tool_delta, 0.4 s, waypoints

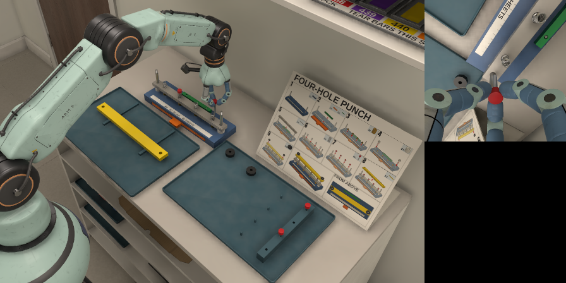R 5 964 1091, 1 100 -1, 63 1 78, 10, tips 0 -13 146, 12 7 146, -11 6 146. Base. Camera 1125, 0 73 69, 100 0 0

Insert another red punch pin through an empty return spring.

R518510514500500500490t500512494i485492491m516491491 B500500500
